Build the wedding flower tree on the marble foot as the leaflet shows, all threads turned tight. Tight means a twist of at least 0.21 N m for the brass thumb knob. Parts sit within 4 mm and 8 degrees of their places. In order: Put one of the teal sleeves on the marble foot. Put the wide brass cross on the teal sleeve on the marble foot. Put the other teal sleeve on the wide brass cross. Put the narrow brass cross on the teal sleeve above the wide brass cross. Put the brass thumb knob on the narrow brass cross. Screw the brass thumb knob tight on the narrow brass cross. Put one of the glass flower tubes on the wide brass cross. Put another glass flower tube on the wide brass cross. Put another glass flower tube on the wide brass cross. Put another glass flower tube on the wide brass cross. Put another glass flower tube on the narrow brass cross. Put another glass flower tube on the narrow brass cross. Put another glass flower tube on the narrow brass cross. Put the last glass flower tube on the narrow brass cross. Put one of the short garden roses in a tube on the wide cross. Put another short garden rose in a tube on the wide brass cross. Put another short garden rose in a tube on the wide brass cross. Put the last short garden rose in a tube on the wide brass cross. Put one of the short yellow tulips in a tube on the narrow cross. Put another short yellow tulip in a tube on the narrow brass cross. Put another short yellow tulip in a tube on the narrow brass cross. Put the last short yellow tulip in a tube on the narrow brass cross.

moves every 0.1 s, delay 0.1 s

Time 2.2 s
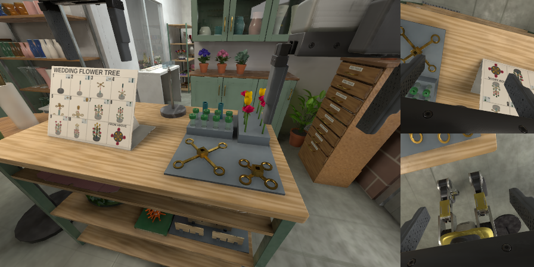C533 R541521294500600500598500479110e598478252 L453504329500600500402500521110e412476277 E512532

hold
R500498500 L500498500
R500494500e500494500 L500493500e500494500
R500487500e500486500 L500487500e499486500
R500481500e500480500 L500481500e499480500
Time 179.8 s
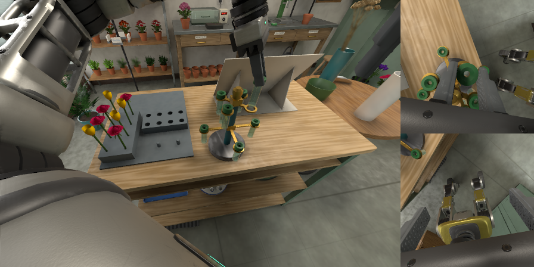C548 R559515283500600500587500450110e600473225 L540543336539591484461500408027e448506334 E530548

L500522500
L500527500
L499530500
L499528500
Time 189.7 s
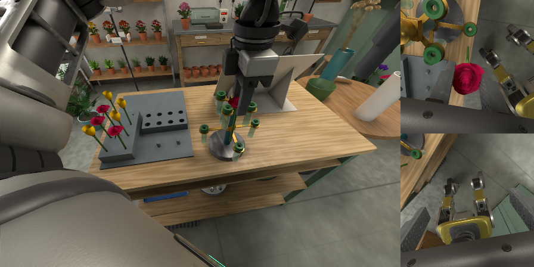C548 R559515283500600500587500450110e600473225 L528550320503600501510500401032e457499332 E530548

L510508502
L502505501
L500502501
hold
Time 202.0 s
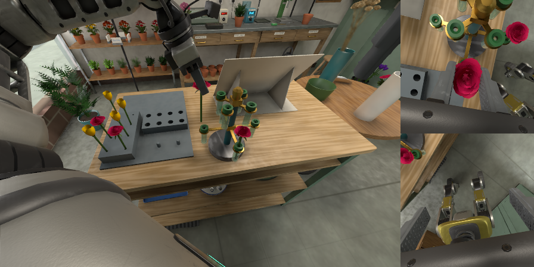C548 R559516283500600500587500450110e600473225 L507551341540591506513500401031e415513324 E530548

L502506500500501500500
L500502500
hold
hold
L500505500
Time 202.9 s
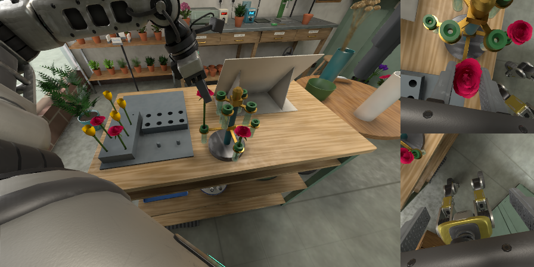C548 R559516283500600500587500450110e600473225 L507557341540591506512501401031e415514324 E530548

L500529500
L500530499
L499528499
L499520500
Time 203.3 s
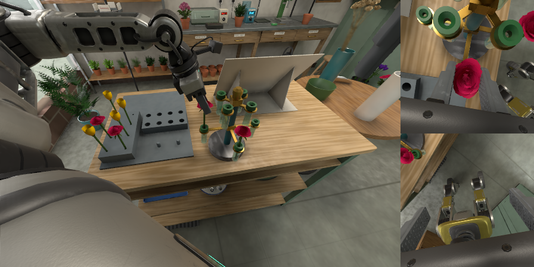C548 R559515283500600500587500450110e600473225 L507569340540591505512500401031e414518325 E530548

L500512500
L500506500
hold
hold
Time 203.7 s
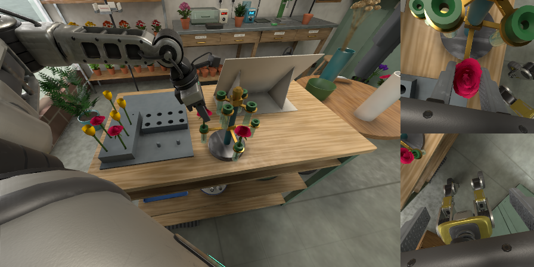C548 R559515283500600500587500450110e600473225 L507574341540591506513501401031e414519325 E530548

hold
L500499500500500499522
hold
hold
hold
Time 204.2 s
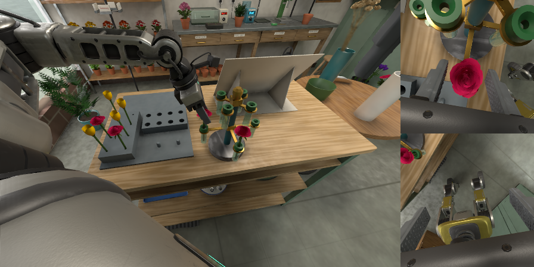C548 R559515283500600500587500450110e600473225 L507574341541591506513500401053e414519325 E530548

L498495500
L494485499
L484476499500499501500
L471471499500495502500
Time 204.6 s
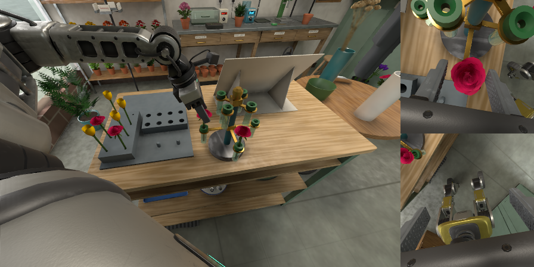C548 R559515283500600500587500450110e600473225 L505570340541591506513500401053e411518322 E530548

L460476500500490502500
L452491501499485503500
L447502502499482503500
L446507503499481504500
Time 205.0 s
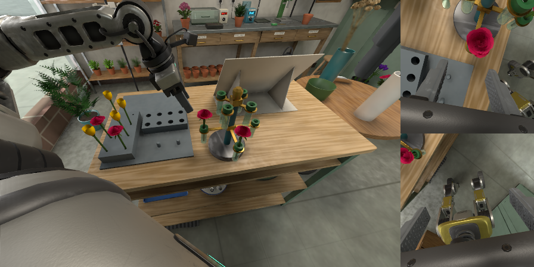C548 R559515283500600500587500450110e600473225 L488563340536593511529501404053e398523310 E530548

L446508503498481504500
L446509503498481504500
L447509502498481503500
L447508502498481503500e485520463
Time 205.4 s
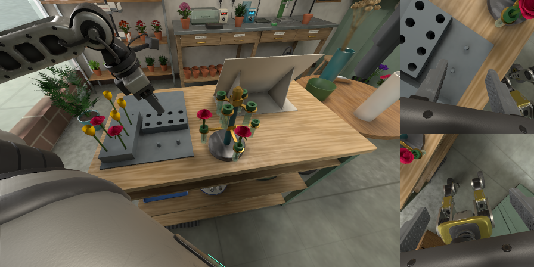C548 R559515283500600500587500450110e600473225 L464566342527594519555501416053e387530294 E530548

L446508502497481503500
L447508502497481503500
L447509501497481503500
L447508501497481503500
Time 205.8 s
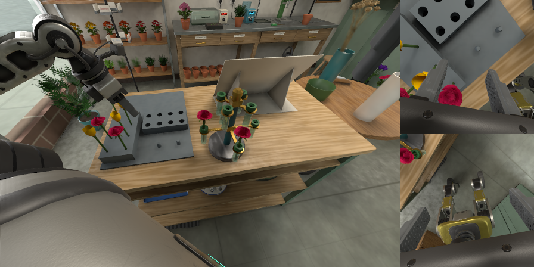C548 R559516283500600500587500450110e600473225 L442570342518596521576500435053e383538279 E530548

L447508501497481503500e497509476
L449508502497482502500e498509479
L457506501498485502500e500506486
L468504501498489502500
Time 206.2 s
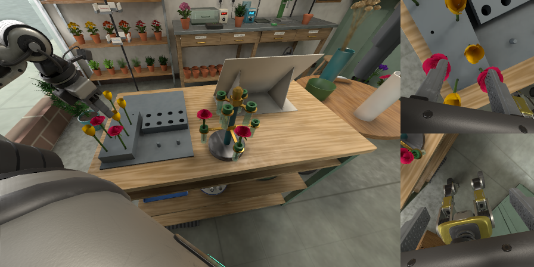C548 R559515283500600500587500450110e600473225 L420573343510597521591500458053e382540270 E530548

L481503500499493501500
L492501500
L498500500500499500500
hold
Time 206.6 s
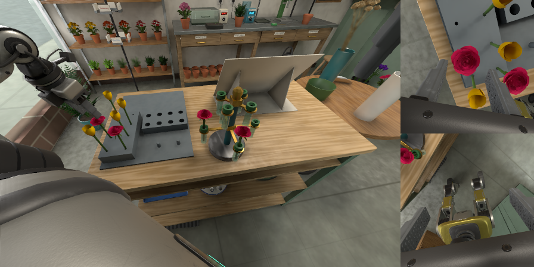C548 R559515283500600500587500450110e600473225 L413574343507598520594500465053e382540268 E530548

hold
L501510503
L501519505
L501524505499501501500
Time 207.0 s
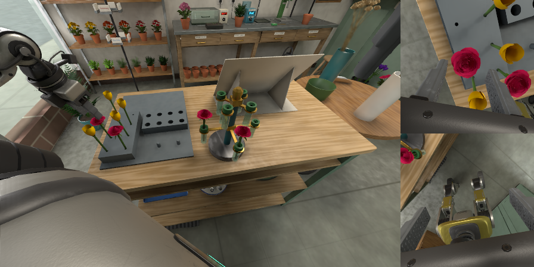C548 R559515283500600500587500450110e600473225 L413578344507598520594500466053e382540268 E530548

L501524504499501500497e500501501
L501518503500500500500e501503502
L501511502501500500497
hold
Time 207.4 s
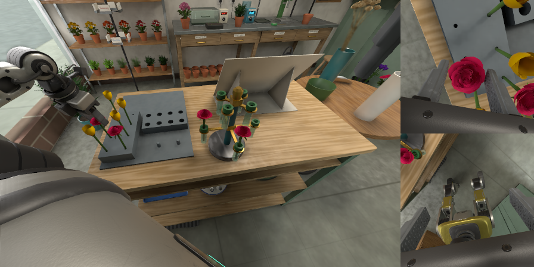C548 R559515283500600500587500450110e600473225 L413585345507598519594500465047e382540269 E530548

L500501500500500500497
hold
L500500501500500500497
hold
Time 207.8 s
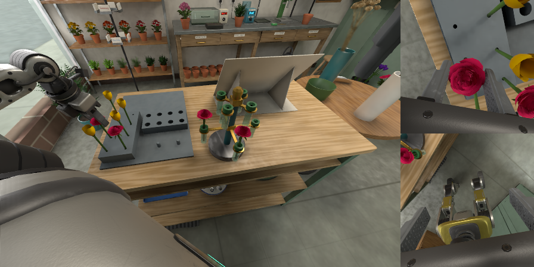C548 R559515283500600500587500450110e600473225 L413586346507598519594500465041e382540269 E530548

L500500500500500500497
hold
L500500500500500500497
hold
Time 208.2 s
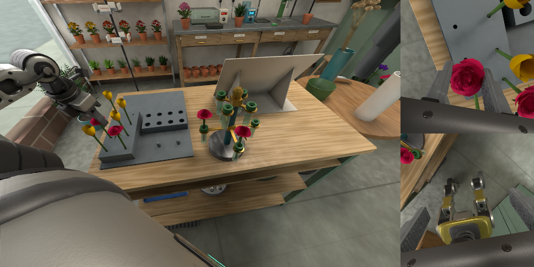C548 R559515283500600500587500450110e600473225 L413586346507598519594500465036e382540269 E530548

hold
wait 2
L500500500500500500497
L500500500500500500496
hold
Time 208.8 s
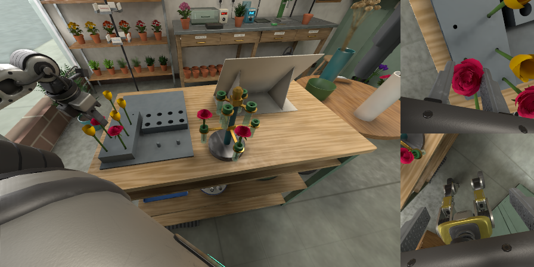C548 R559515283500600500587500450110e600473225 L413586346507598519594500465033e382540269 E530548

hold
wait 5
L500489500
L500478500
L500471500
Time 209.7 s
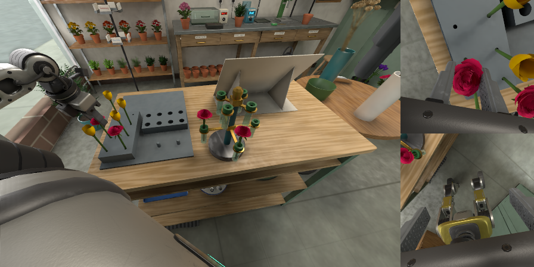C548 R559515283500600500587500450110e600473225 L413583346507598520594500465032e382540269 E530548

L501467500e501500509
L502460502502501499500
L504453504504501498500
L507448505506502498500e500489513
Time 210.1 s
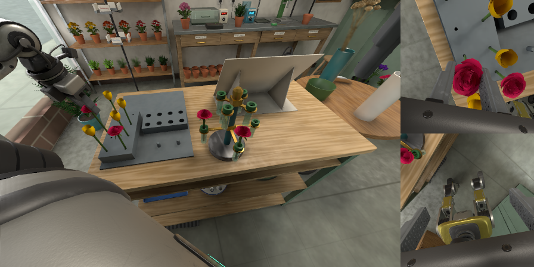C548 R559515283500600500587500450110e600473225 L414567346508597522593500464032e382539273 E530548

L510446507507503497500e500484514
L514446508508503497500e501483517
L520449509508502497500e503481521
L532459511505500498500
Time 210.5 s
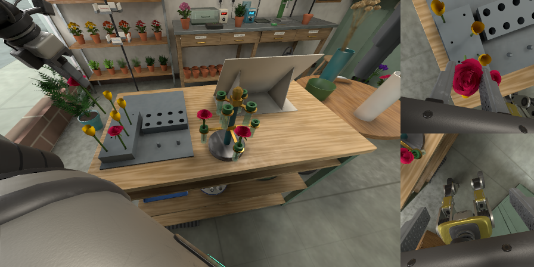C548 R559515283500600500586500450110e600473225 L419544349513594532592501461032e383531281 E530548

L543470512503497499500
L550480512501495499500
L552488511500493500500
L553494510499492500500
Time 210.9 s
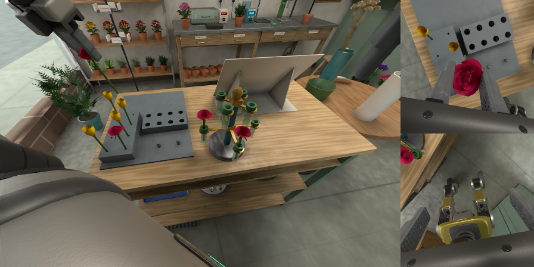C548 R559516283500600500587500450110e600473225 L437532354513593536594500465032e389525298 E530548

L554497510498492500500
L554500510497492501500
L554502510497492501500
L554504509497491500500e540486535
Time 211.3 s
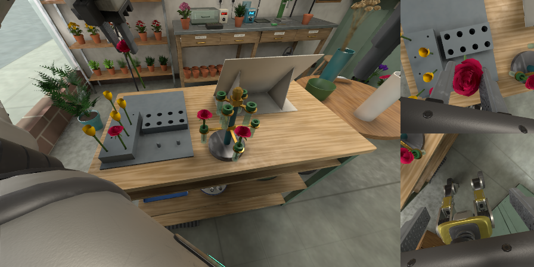C548 R559516283500600500587500450110e600473225 L460531358507594534597501477032e404520317 E530548

L554505508496491500500e542485531
L554504509496491500500e543481526
L555505509496492500500e543476520
L554505509497492500500e545477516
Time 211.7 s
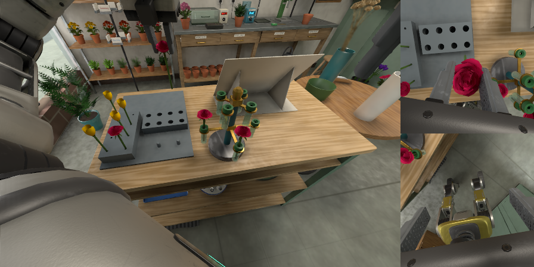C548 R559515283500600500587500450110e600473225 L483533362502596529600500490032e423511328 E530548

L554505508497492500500e548478513
L554505509497491499500e549482510
L554507509497491499500e552488508
L551516508497492499500
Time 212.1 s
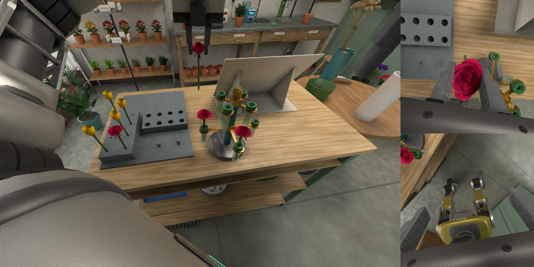C548 R559515283500600500587500450110e600473225 L507535366499597524600500503032e444504333 E530548

L545525507497493499500
L532533506498495500500
L519535504499498499500
L508528502499499499500
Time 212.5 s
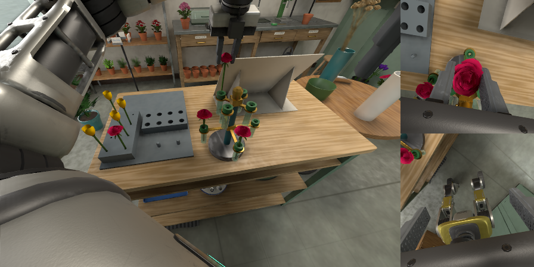C548 R559515283500600500587500450110e600473225 L523546368497598520599501512032e458508335 E530548

L502517500
L500507500
hold
hold
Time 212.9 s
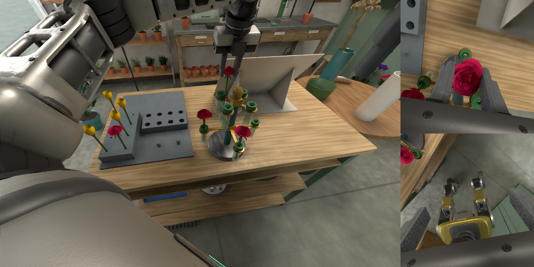C548 R559515283500600500587500450110e600473225 L525553368497598519599500513032e458510335 E530548

hold
L501505499500501500500
L501511498
L501515499
L500517500
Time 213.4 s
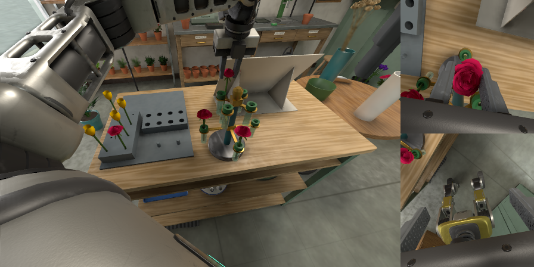C548 R559515283500600500587500450110e600473225 L525556368498598519599500512032e458512336 E530548

L500523501
L500529500
L500531500
L500528500
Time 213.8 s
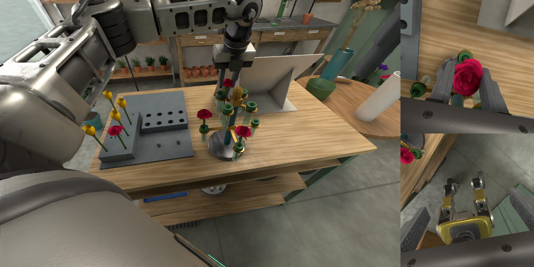C548 R559515283500600500587500450110e600473225 L525566368497598519599500512032e457517337 E530548

L500520500
L500512500
L500506500
hold
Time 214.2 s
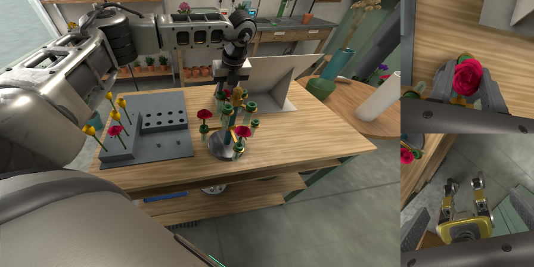C548 R559515283500600500587500450110e600473225 L525574368498598519599500512032e457520337 E530548

hold
hold
L500500500499500500521
hold
hold
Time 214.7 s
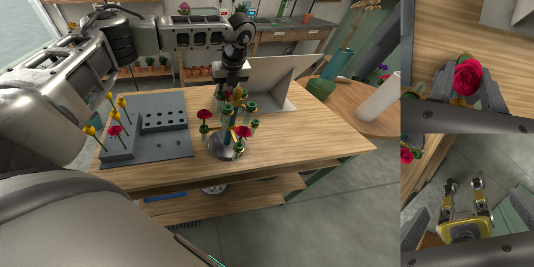C548 R559515283500600500587500450110e600473225 L525574368498598518599500512051e457520337 E530548

hold
L500494499
L500484497
L496473497501501500500
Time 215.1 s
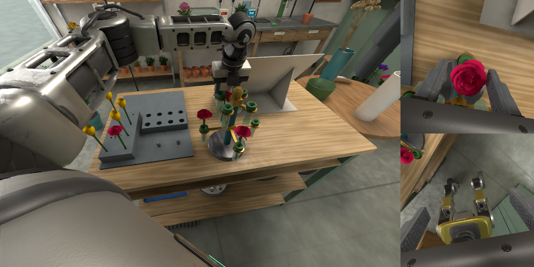C548 R559515283500600500587500450110e600473225 L525573368497598518599500512053e457518337 E530548

L486465499501504500500
L472470503500507500500
L458484509499510500500
L450496510500512500500
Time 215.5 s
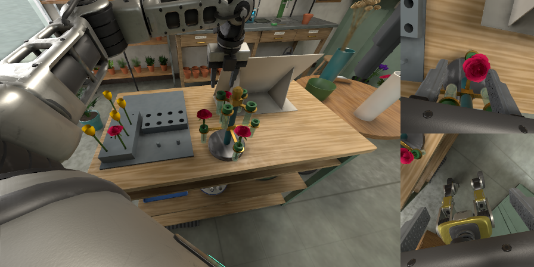C548 R559515283500600500587500450110e600473225 L517560368499598519600500505053e446515336 E530548

L447501506500513500500e450502490
L447502499500514500500
L448502493500515500500
L449503487500515501500
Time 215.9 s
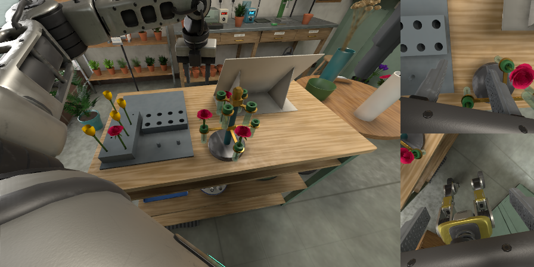C548 R559515283500600500587500450110e600473225 L494561370503598519599500485053e424517330 E530548

L450502482500515501500
L452502477500515500500
L453502474500515500500
L455503472500514500500
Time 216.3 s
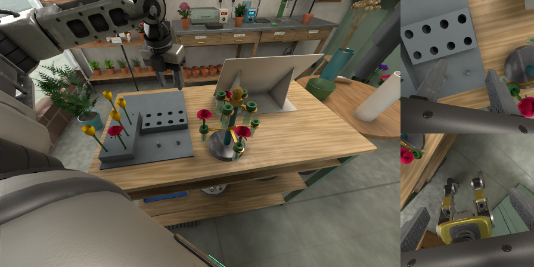C548 R559515283500600500587500450110e600473225 L473562361507598519593500463053e404522317 E530548

L456502470500514500500
L457502468500515500500
L457502467500515500500
L458503467500514501500e475518448
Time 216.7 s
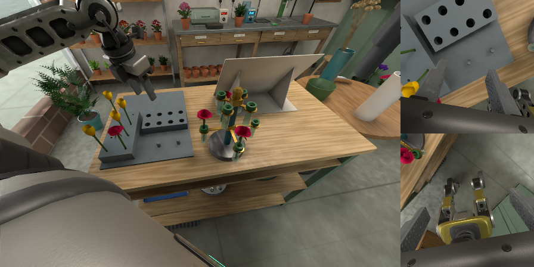C548 R559515283500600500587500450110e600473225 L454562348512598517583500444053e389527297 E530548

L458504467500514501500
L461510469499514500500
L463518471499512500500
L472522479500509500500
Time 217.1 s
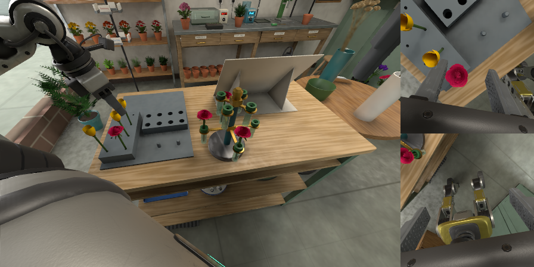C548 R559516283500600500587500450110e600473225 L437566335515598515569500428053e382535273 E530548

L485522488500505500500e498509472
L494517496e500506488
L498508499500501501500
L500502501
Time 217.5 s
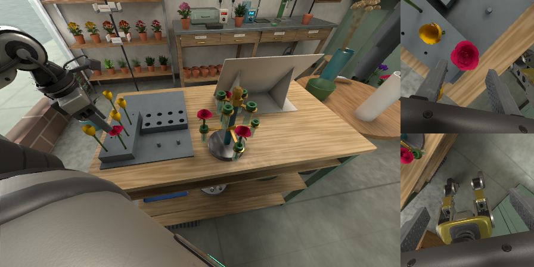C548 R559515283500600500587500450110e600473225 L431574330516598514565500424053e381538265 E530548

hold
L500500500
L501505502
L503513506499500500500
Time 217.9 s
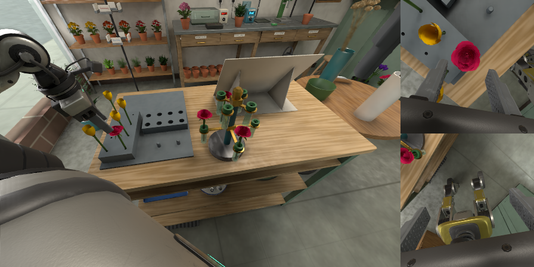C548 R559515283500600500587500450110e600473225 L431574330515598514564501423053e381537266 E530548

L505520508
L505524507
L504522505500500500497
L503515502500500500496
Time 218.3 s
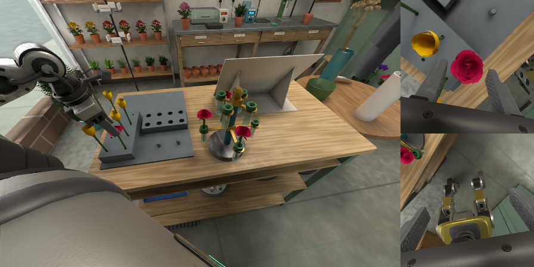C548 R559515283500600500587500450110e600473225 L433583333515598513564500423052e381536269 E530548

L502507501
L501502500501500500497
hold
L499500500500500500500
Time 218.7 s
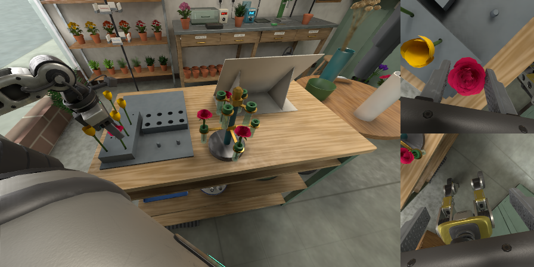C548 R559515283500600500587500450110e600473225 L434586333515598514564501423046e381535269 E530548

L499500500500500500497e501505500
Le501505500
L500500500500500500497
hold
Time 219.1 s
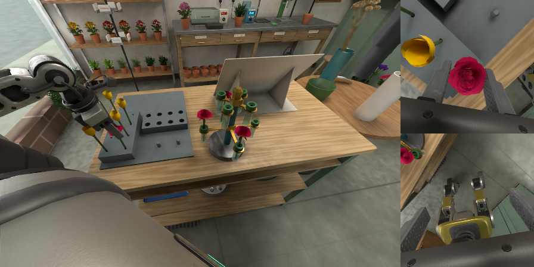C548 R559515283500600500587500450110e600473225 L433586333515598514564501423040e381536269 E530548

L500500500500500500497
hold
L500500500500500500497
hold
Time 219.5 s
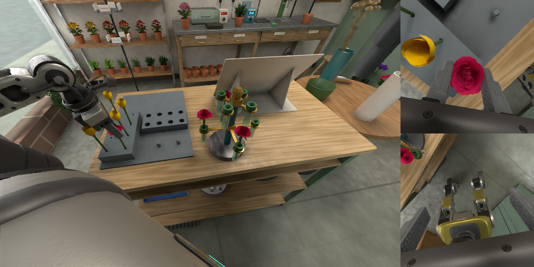C548 R559515283500600500587500450110e600473225 L433586333515598514564501423036e381536269 E530548

hold
hold
L500500500500500500497
L500500500500500500496
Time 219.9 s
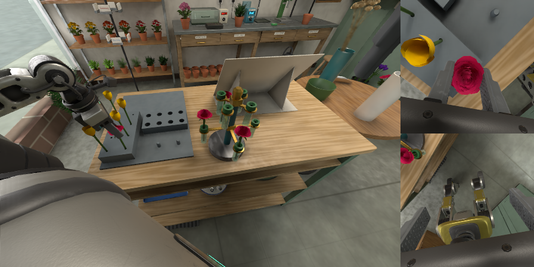C548 R559515283500600500587500450110e600473225 L433586333515598514564501423034e381536269 E530548

hold
hold
hold
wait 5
L500490500
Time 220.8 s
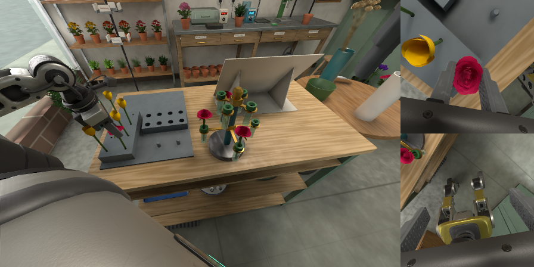C548 R559515283500600500587500450110e600473225 L433586333515598514564501423031e381536269 E530548

L500479500
L501471501
L503469501
L512466505500501500500
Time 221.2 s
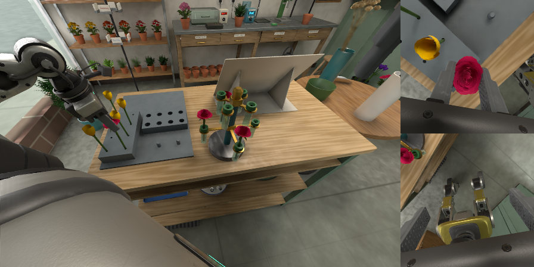C548 R559515283500600500587500450110e600473225 L434576334515598514564501423031e381536270 E530548

L524465510500502500500
L535467514500503500500
L541470517500503499500
L544473518500503499500
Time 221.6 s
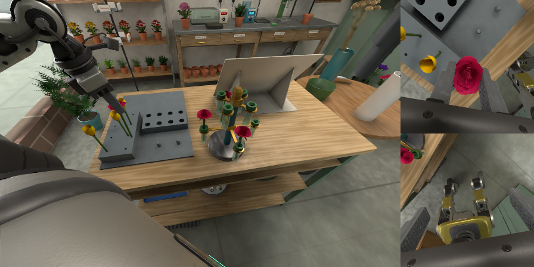C548 R559515283500600500587500450110e600473225 L447560339516598513561501421031e385530289 E530548

L546475518500504499500
L546477518500504500500
L546477519501503500500
L547477519501503499500e534479539
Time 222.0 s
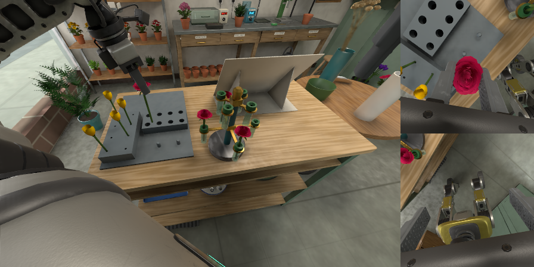C548 R559515283500600500587500450110e600473225 L464551346517598512557500418031e394524305 E530548

L547478519501504499500
L546477519501504499500
L547478519500504499500
L547478519500503499500
